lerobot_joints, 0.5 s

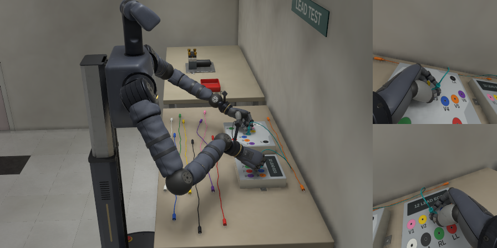R joints 25 32 -56 108 -5 -62 119, 548 -72 72, 39 59 -71, 81 -59 -5, 0, tips 14 36 125, 16 57 125, 7 45 63, -10 43 56, -22 41 51. L joints 25 61 -56 94 96 -5 28, 553 247 73, 22 -78 -58, -97 -24 -3, 0, tips 17 -37 124, 16 -60 124, 7 -45 64, -10 -42 57, -21 -41 51. Torso joints 751. Base. Camera 196 -1634 1008, 3 90 -43, 100 -4 -2
{"right_j1.pos": 25.2, "right_j2.pos": 32.0, "right_j3.pos": -56.3, "right_j4.pos": 108.3, "right_j5.pos": -4.6, "right_j6.pos": -61.9, "right_j7.pos": 119.4, "right_grip.pos": 0, "right_thumb_x.pos": 14.3, "right_thumb_y.pos": 36.0, "right_thumb_z.pos": 124.6, "right_index_x.pos": 15.9, "right_index_y.pos": 57.4, "right_index_z.pos": 125.2, "right_middle_x.pos": 6.6, "right_middle_y.pos": 45.3, "right_middle_z.pos": 62.6, "right_ring_x.pos": -10.1, "right_ring_y.pos": 42.9, "right_ring_z.pos": 56.2, "right_little_x.pos": -22.1, "right_little_y.pos": 41.5, "right_little_z.pos": 51.2, "left_j1.pos": 25.2, "left_j2.pos": 61.3, "left_j3.pos": -55.7, "left_j4.pos": 93.7, "left_j5.pos": 96.4, "left_j6.pos": -4.6, "left_j7.pos": 27.5, "left_grip.pos": 0, "left_thumb_x.pos": 16.6, "left_thumb_y.pos": -37.4, "left_thumb_z.pos": 123.8, "left_index_x.pos": 16.0, "left_index_y.pos": -60.0, "left_index_z.pos": 124.4, "left_middle_x.pos": 6.7, "left_middle_y.pos": -45.0, "left_middle_z.pos": 63.6, "left_ring_x.pos": -9.9, "left_ring_y.pos": -42.4, "left_ring_z.pos": 56.8, "left_little_x.pos": -21.5, "left_little_y.pos": -41.3, "left_little_z.pos": 51.5, "t1.pos": 750.5, "forward.pos": 0.0, "left.pos": 0.0, "turn_left.pos": 0.0}

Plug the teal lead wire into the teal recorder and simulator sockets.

{"right_j1.pos": 25.3, "right_j2.pos": 32.0, "right_j3.pos": -56.2, "right_j4.pos": 108.5, "right_j5.pos": -4.5, "right_j6.pos": -62.0, "right_j7.pos": 119.4, "right_grip.pos": 3, "right_thumb_x.pos": 14.0, "right_thumb_y.pos": 33.6, "right_thumb_z.pos": 124.5, "right_index_x.pos": 15.4, "right_index_y.pos": 59.5, "right_index_z.pos": 125.3, "right_middle_x.pos": 6.5, "right_middle_y.pos": 45.3, "right_middle_z.pos": 63.2, "right_ring_x.pos": -10.3, "right_ring_y.pos": 43.1, "right_ring_z.pos": 56.0, "right_little_x.pos": -21.7, "right_little_y.pos": 41.5, "right_little_z.pos": 51.1, "left_j1.pos": 25.6, "left_j2.pos": 61.4, "left_j3.pos": -56.1, "left_j4.pos": 93.8, "left_j5.pos": 96.0, "left_j6.pos": -4.8, "left_j7.pos": 28.1, "left_grip.pos": 2, "left_thumb_x.pos": 16.7, "left_thumb_y.pos": -35.5, "left_thumb_z.pos": 123.7, "left_index_x.pos": 16.2, "left_index_y.pos": -61.9, "left_index_z.pos": 124.7, "left_middle_x.pos": 6.6, "left_middle_y.pos": -44.9, "left_middle_z.pos": 63.2, "left_ring_x.pos": -9.9, "left_ring_y.pos": -42.2, "left_ring_z.pos": 56.3, "left_little_x.pos": -21.8, "left_little_y.pos": -41.4, "left_little_z.pos": 52.1, "t1.pos": 750.3, "forward.pos": 0.0, "left.pos": 0.0, "turn_left.pos": 0.0}
